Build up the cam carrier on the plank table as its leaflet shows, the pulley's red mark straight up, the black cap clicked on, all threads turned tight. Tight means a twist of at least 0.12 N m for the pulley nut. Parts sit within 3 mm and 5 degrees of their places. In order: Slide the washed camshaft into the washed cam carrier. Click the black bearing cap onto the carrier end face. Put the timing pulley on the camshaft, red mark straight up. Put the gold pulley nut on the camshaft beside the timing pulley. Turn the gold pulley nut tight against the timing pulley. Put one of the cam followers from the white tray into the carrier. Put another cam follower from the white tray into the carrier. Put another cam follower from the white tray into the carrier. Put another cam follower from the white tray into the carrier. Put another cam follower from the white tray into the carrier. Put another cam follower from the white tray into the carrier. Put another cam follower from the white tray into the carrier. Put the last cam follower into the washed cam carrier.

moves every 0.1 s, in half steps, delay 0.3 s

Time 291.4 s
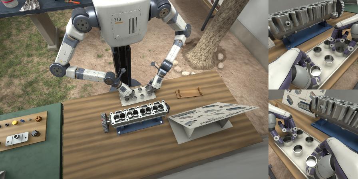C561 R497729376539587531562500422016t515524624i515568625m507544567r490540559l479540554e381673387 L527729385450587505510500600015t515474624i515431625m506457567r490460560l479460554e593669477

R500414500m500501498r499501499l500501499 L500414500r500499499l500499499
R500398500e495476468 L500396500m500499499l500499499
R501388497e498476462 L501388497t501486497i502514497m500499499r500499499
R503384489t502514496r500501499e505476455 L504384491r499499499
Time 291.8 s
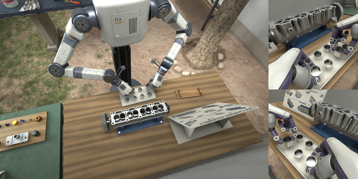C561 R497720376539586531562500422016t515524624i515568625m507544564r490541557l479541552e380671386 L527720385450587505510500600016t515474624i515431625m506456564r490459557l478459552e595667477

R503388477e512474450 L507390477r499499499
R506404452500502500500e514468442 L515404451500502500500t501486496r500498499
R510428424 L524428424
R512458397 L531456401
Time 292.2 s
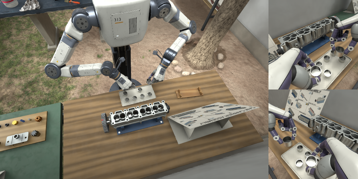C561 R497698375540587531562500421017t515524624i515568625m507545563r490542556l478542551e379667380 L528698384451587505510500600016t515474624i515431625m506455563r490458556l478458551e600662475

R512480385 L536480391501502502500
R512494382500502500500 L537494388
R512496382 L537498388498502501500
R512498385500502500500 L535498389
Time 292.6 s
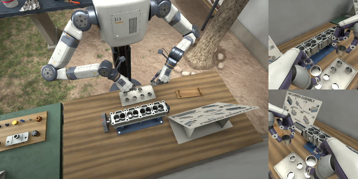C561 R499686359540587530561500421017t516525624i515568625m507545563r490543556l478542551e382661369 L532686369451587506511500599016t515474624i514431625m506455563r490457556l478458551e603663461

R512498385500502500500 L536500391499502498500
R511504395 L534504399500502500500
R508510410 L529512414
R504522446 L517522447
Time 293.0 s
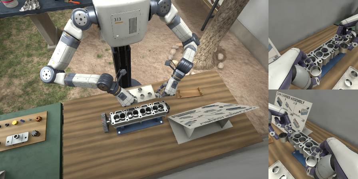C561 R501685337540587530561500420017t516525624i515568625m507545563r490543556l478542551e385656361 L539685347450586506512500599016t515474624i514431625m506455563r490457556l478458551e600666443

R501526478499502498500 L506528480
R499522498 L502520499
hold
L500502500499500498500
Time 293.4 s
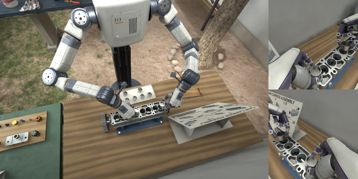C561 R502688322540587531560500420017t516525624i515568625m507545563r490543556l478542551e391655357 L544688333450586507513499599016t515474624i514431625m506455563r490457556l478458551e596666430

hold
Rt500514497r500501500
R499502503 L499500503
R500504504 L498502504
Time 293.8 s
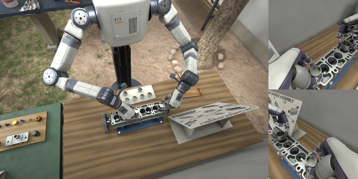C561 R502690322540586530560500420017t516525624i515568625m507545563r490543556l478542551e391656357 L544690333450587507513500599016t515474624i514431625m506455563r490457556l478458551e596667430

R500506504 L499506503
R501506502 L500508500
R500508500 L500508500
R500508500 L498506501
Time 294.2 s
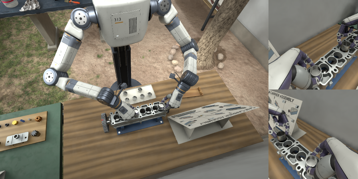C561 R502691322540586530560500420017t515524624i515568625m507545563r490543556l478542551e391656358 L544691333450587507513500599016t515474624i514431625m506455563r490457556l478458551e596667431

R500508500 L498508501t500487496i503515496
R500508500 L500508500
R500510500 L500510500
R500510500 L500510500
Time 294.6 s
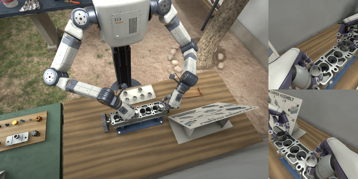C561 R502692322540586530560500420017t515524624i515568625m507545563r490543556l478542551e391657358 L544692333450587507513500599016t515474624i515431625m506455563r490457556l478458551e595668431

R500512500 L500512500
R500510500e499496498 L498512501
L500508500
R500502500
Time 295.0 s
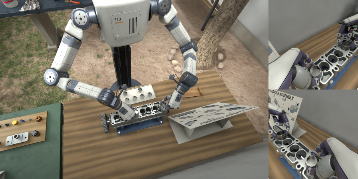C561 R502694322540586530560500420017t515525624i515568625m507545563r490543556l478542551e391657358 L544694333450587506513500599016t514474624i516431625m506455563r490457556l478458551e595668431

hold
Lt502486497i501514496
hold
Rt501510498i501490498 Lt501490498i501510498
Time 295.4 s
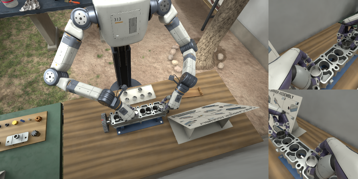C561 R502695322541586530560500420017t515525624i515568625m507545563r490543556l478542551e391657358 L544695333450587507513500599016t514474624i516431625m506455563r490457556l478458551e595668431

Rt500504499i500497499 Lt500496499i501503499
Rt500499500i500501500 Lt500501500i501499500
Rt500497500i500503500 Lt500503500i501497500
Rt500495500i500504500 Lt499506500i500496500
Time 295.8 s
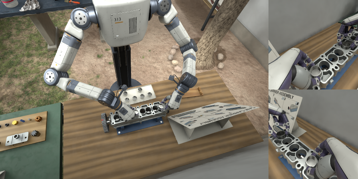C561 R502695322541586530560500420017t515524624i515568625m507545563r490543556l478542551e391657358 L544695333450587507513500599016t515474624i515431625m506455563r490457556l478458551e595668431

Rt500493500i500507500m500499505r500498503l501498502 L498502501t500509500i500494500m500501505r500502504l500501504
Rt500495500i500505500m500498507l501497503 Lt499510501i499496500m500501506l500501503
Rm500498507r500498507l501498506 Lm500500506r500502507l501502506
Rm499500506r500500505l500499505 Lt500502500m500500506r500501504l500501503
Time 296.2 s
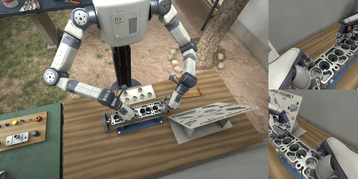C561 R502695322540586530560500420023t515520624i515572625m507545563r490543556l478542551e391657358 L544695333450587507513500599021t515477624i516426625m506455563r490457556l478458551e595668431

Rr500500503 Lt501499500m500501505r500500504l500500503
Rm500501503r500500502l500500502 Lt501498500m500501504r500500502l500500502
Rr500500502 Lr500500502
Rr500500502l500500502 Lr500500502
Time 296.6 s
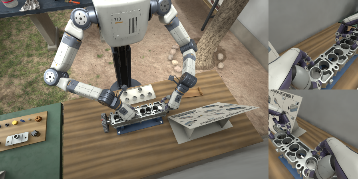C561 R502695322540586530560500420028t515517624i515576625m506543572r490541563l479539557e391657358 L544695333450587507513500599030t514485624i515423625m506456571r490459563l478461557e595668432

Ll501500501
R500492500t500499500i500501500r500499501 L500492500t500501500i500499500r500501501
R500476500r500499501 L500474500
R496462512 L495462515
R488458538 L488458542
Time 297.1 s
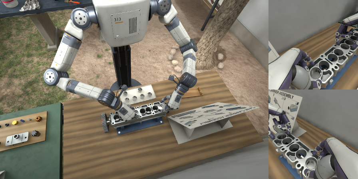C561 R502695322540586530560500420028t515516624i515577625m506544574r490541565l478539560e391657358 L544695333450587507513500599028t515483624i515423625m506457574r490459566l479461559e595668432

R481468568 L480470575
R475484593 L471484598
R469504603 L462506606
R467522603 L451526600
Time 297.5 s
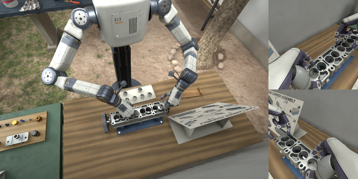C561 R501689326541586530559500420029t515516624i515577625m506544574r490540566l478539560e389655358 L543689337450587506513500599029t515484624i515422625m506457574r490460566l479461559e597667433

R463542593501498502500 L443544587501498502500
R462558584 L438558575
R461568578 L434566569500498500500
R463572577500496500500 L433570567
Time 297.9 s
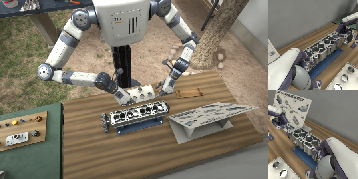C561 R495690345541587529559499420029t515516624i515577625m506544574r490540566l478539560e380656366 L535691357451587506513500599029t515484624i515422625m506457574r490460566l479461559e600666448

R463570574 L435566566500498500500
R465566569 L439564561
R470556558 L448554553
R478540541500498500500 L462540537
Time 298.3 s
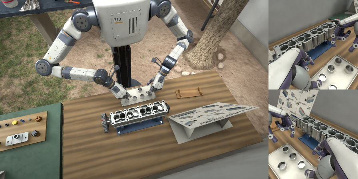C561 R488703361540587530561500421029t515516624i515577625m506544574r490540566l478539560e372658377 L523703370450587505511500599029t515484624i515422625m506457574r490460566l479461559e595671460

R486524523 L479524523500498500500
R494512509 L491512508
hold
L500500500
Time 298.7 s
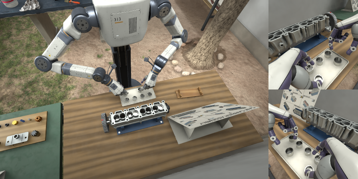C561 R483712371539587530562500421029t515516624i515577625m506544574r490540566l478539560e367658386 L514712380450587505511500599029t515484624i515422625m506457574r490460566l479461559e588676469

hold
R500502500 L500502500
R501516502 L500516500
R502534499e506508499 L500534500
R502548499e508514502 L500548500
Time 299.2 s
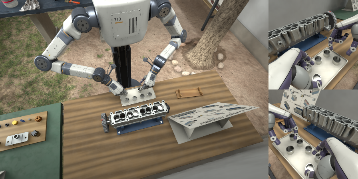C561 R482713372539587530562500421029t515516624i515577625m506544574r490540566l478539560e367658387 L513713380450587505510500600029t515484624i515422625m506457574r490460566l479461559e586676471

R501552497 L502552499
R498550501 L500548500
R500540500 L500540500
R500532500 L500532500
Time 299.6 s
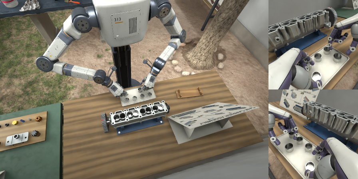C561 R483720371539587531562500421029t515516624i515577625m506544574r490540566l478539560e368660387 L513720380450587505510500600029t515484624i515422625m506457574r490460566l479461559e585677472

R500526500 L500526500
L500516500
R500506500
hold
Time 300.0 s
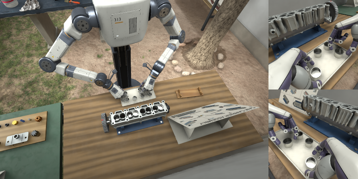C561 R483727371539587531562500421029t515516624i515577625m506544574r490540566l478539560e369663389 L513727380450586505510500600029t515484624i515422625m506457574r490460566l479461559e584678472

hold
Rt500505500i500496500 Lt500495500i500505500
hold
Rt500505500i500496500 Lt500495500i500505500
Rt500504500i500496500 Lt500496500i500505500
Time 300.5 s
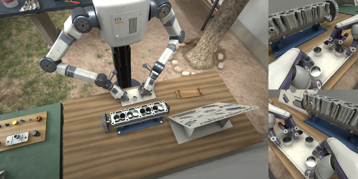C561 R483729372539587531562500421029t515516624i515577625m506544574r490540566l478539560e370664390 L513729380450587505510500600029t515484624i515423625m506457574r490460566l479461559e583678472

Rt500504500i500496500 Lt500496500i500505500
Ri500496500 Lt500496500i500505500
Rt500504500i500496500 Lt500496500i500505500
Rt500499500i500496500 Lt500497499i500503499
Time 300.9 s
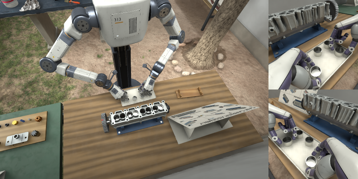C561 R483729372539587531562500421021t515522624i515572625m506544574r490540566l478539560e370664390 L513729380450587505510500600020t515478624i515429625m506457574r490460566l479461559e583678472

Rt501504499l501500499 Lt500492498i501508498m500500498r500499498l500500499
Rt501510498i501491498m500500497r500500497l501500497 Lt501487497i502513497m500500497r500500497l500500497
Rt502515497i502488497 Lt501486497i502514497m500500497
Rt501514497m500500497r500500497l501500497 Lt501486497m500500497r500500497l501500497
Rt501515497i502486497m500500497r500500497l501501497 Li502514496m500500497r500500497
Rm500500497r500500497 Lm500500497l501499498
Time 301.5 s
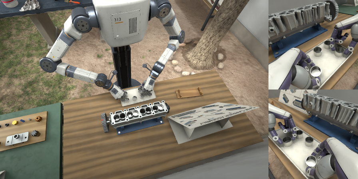C561 R483729371539587531562500421017t515524624i515569625m507544573r490540565l479539559e370664390 L513729380450587505510500600016t515476624i515432625m506457572r490460564l479460558e583678472

Ri501486496m500500497r500500497l500500498 Lm500500497r500500497l500500498
Rm500500497r500500497l500500498
Lt502485497m500500497r499499497l500500498
R500496500m500500497r500501498l500501498 L500496500
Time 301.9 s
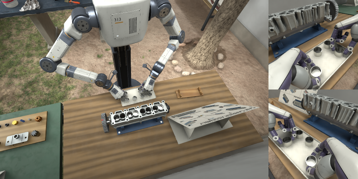C561 R483729371539587531562500421016t515525624i516569626m507544569r490540561l479540555e370664390 L513729380450587505510500600016t515476624i515433625m506457568r491460561l479460555e583678472

R500480500 L500480500
R500460500 L500458500m500499498r500499499l500499499
R500434500m500501498r499501499l500501499 L500432500
R501416502 L500414500
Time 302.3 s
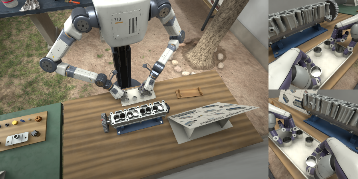C561 R483729372539587531562500421016t515525624i515568625m507544566r491540558l479540553e370664390 L513729380450587505510500600016t515476624i516433625m507457565r490459558l479460552e583678472

R500398500 L500398500t501485496m500499499r500499499l500499499
R502388499r500501499l500501499 L502388499
R502386492 L504384491
R505390481 L510388478
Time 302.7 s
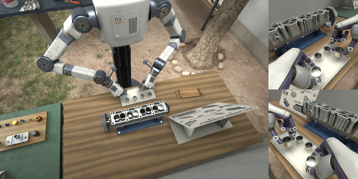C561 R483718372539587530562500421016t515525624i515568625m507545563r490541557l478541551e368660388 L513717380450587505510500600016t515476624i515433625m507456563r490459557l478459552e585677472

R510404454e507464446 L520404452
R516426427e517470443 L533428428500502500500
R521454400502502499500e527482444 L542456404
R524476389 L547480394501504502500
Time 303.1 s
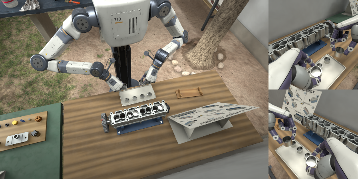C561 R483696370539587530562499421016t515525624i515568625m507545563r490542556l478542551e365653382 L514696379450587504510500600017t515475624i515432625m506455562r490458556l478458551e589676465

R524492387 L548494391
R524496387500502500500 L549496393500502500500
R524498387 L547498394
R523500388t500514496r500501500 L548500395
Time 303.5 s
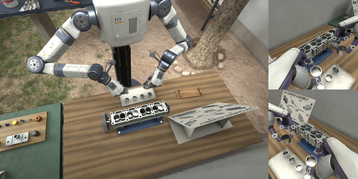C561 R486686353540587531561500421016t515525624i515568625m507545563r490542556l478542551e370649372 L521686362450587505511500599017t515475624i515432625m506455562r490458556l478458551e592674448

R520504399500502500500 L544506403500502500500
R518512414 L539512418
R511522449497502499500 L522522451
R505528478497502499500 L509526480
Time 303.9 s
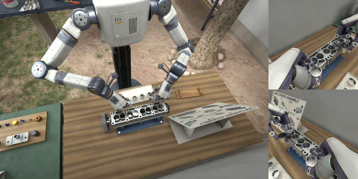C561 R491685332540586531561501421016t515525624i515568625m507545563r490542556l478542551e378650363 L530685342450586507512500599017t515475624i515432625m506455562r490458556l478458551e592672433

R500520500 L502520499
L499510503
R498502501 L500502500
hold
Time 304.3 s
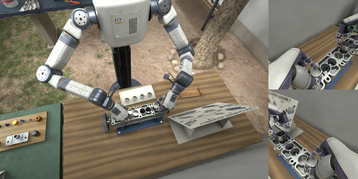C561 R493689320540586530560500420016t514525624i515568625m507545563r490543556l478542551e384652360 L535689330450586508513499599017t515475624i515432625m506455562r490458556l478458551e590671426

hold
R500502500 L502502499
R501504502 L503504498
R501508502 L503508498
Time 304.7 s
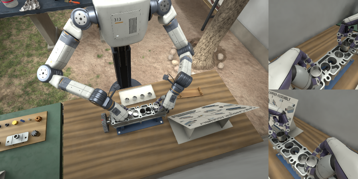C561 R493690320540587530560500420016t514525624i515568625m507545563r490543556l478542551e384653360 L535690330450586507513499599017t515475624i515432625m506455562r490458556l478458551e589671426

R500508500 L502508499
R500508500 L500508500
R500506500 L498508501
R500508500 L498508501
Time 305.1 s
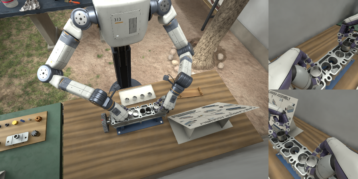C561 R493691320540587530560500420016t514525624i515568625m507545563r490543556l478542551e384653360 L536691330450586507513500599017t515475624i515432625m506455562r490458556l478458551e589671426

R500508500 L500508500
R500510500 L502510499
R500510500 L500510500
R500510500 L500510500
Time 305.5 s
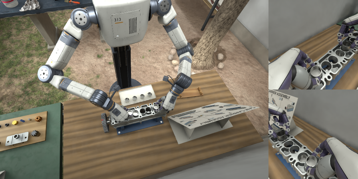C561 R493693320540587530560500420016t514525624i515568625m507545563r490543556l478542551e384654360 L535693330450586507513500599017t515475624i515432625m506455562r490458556l478458551e589672426

R500508500 L500508500
R500506500
L500502500t502486496r499499500
hold
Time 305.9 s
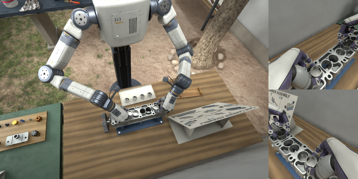C561 R493695320540587530560500420016t514525624i515568625m507545563r490543556l478542551e384654361 L535695330450586507513500599017t515475624i515432625m506455562r490458556l478458551e589672427

hold
Rt499507499i501493499 Lt501493499i501507499
Rt499500500i500499500 Lt499500500i500500501r501500500
Rt500498500i500502500 Lt499502500i500498500
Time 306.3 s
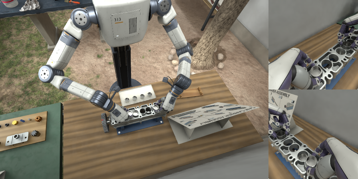C561 R493695320540587530560500420016t515525624i515568625m507545563r490543556l478542551e384655361 L536695330450586507513500599017t516475624i515432625m506455562r490457556l478458551e588673427

Rt500496500i500504500 Lt500504500i500496499
Rt500492500i500506500m500499503r500499502l500499501 Lt500507500i500493499m500501503r500501502l500501501
Rt500491500i501506500m500499506r500499504l501497503 Lm500501506r499500504l501503503
Rl500499504 Lr499501504l500501504
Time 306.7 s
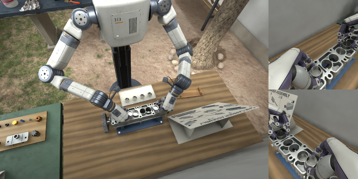C561 R493695320540587530560500420018t515524624i514570625m507545563r490543556l478542551e384655361 L536695330450586507513500599019t515477624i515430626m506455562r490457556l478458551e588673427

Rt500498500m500500506r500499506l500499503 Lt500501500m500500506r500503504l500501503
Rt500501500m500500506l500499506 Lm500500506r500502505l500499504
Rr500499505 Lr500501505l501501504
Rr500500502 Ll501501504
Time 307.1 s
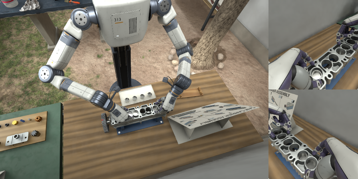C561 R493695320540587530560500420029t515516624i515577625m507544568r490542559l478540553e384655361 L535695330450586507513500599028t515483624i515424625m506456568r490458560l478460554e588673427

Rr500500502l501500501 Lm500500501
hold
R500496500t500499500i500501500 L500498500t500501500i500499500
R500482500 L500484500
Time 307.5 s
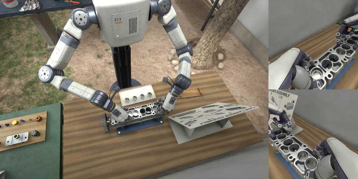C561 R493695320540587530560500420029t515516624i515577625m507544574r490541565l478539559e384655361 L536695330450586507513500599029t515483624i515424625m506456573r490460566l479461559e588673427

R499466506 L499468506
R493460530 L493458528
R484464562e464478515 L485462556
R479480592 L480478585
R481498608 L476496602
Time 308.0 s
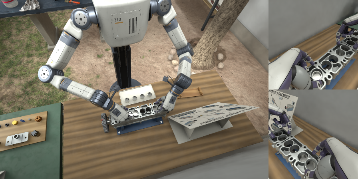C561 R493692320540587530560500420030t515516624i515578625m507544574r490541566l479539559e384654361 L535693330450586507513500599030t515484624i515423625m506456574r490460566l479461559e589672427

R496530608 L479524604500500500500
R512552596500498500500 L486548595500498500500
R530574583501496502500 L496572582
R539582572 L502584572501498502500
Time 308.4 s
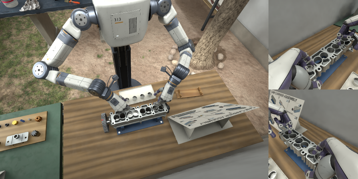C561 R490688335540587529559499420030t515516624i515578625m507544574r490541566l479539559e377651365 L532688344450587507513500599030t515484624i515423625m506456574r490460566l479461559e593672437

R541584564500496500500 L504586563
R537576557 L504580556500498500500
R528560546500498500500 L504562545
R520542532 L503544531
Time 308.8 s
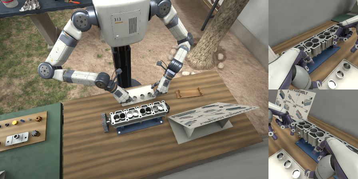C561 R494700352539587530561500421030t515516624i515578625m507544574r490541566l479539559e378660372 L531700361450587506511500599030t515484624i515423625m506456574r490460566l479461559e595672455

R509522515 L502522515
hold
hold
hold
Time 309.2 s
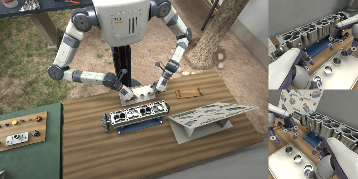C561 R500712361539587531562500421030t515516624i515578625m507544574r490541566l479539559e384670378 L531712370450587505510500599030t515484624i515423625m506456574r490460566l479461559e594671466

R500516500 L499516498500498500500
R500532500 L500534500
R500550500 L498550501
R500552500 L500552500
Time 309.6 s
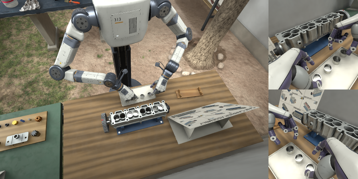C561 R501713362539587531562500421030t515516624i515578625m507544574r490541566l479539559e384670379 L532713371450587505511500599030t515484624i515423625m506456574r490460566l479461559e594671467

R500550500 L498548501
R500540500 L500542500
R500532500 L500532500
R500524500 L500526500
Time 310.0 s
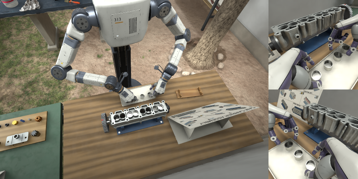C561 R501722362539587531562500421030t515516624i515578625m507544574r490541566l479539559e385672381 L531722371450586505510500600030t515484624i515423625m506456574r490460566l479461559e592673468

R500516500
hold
L500500500
hold
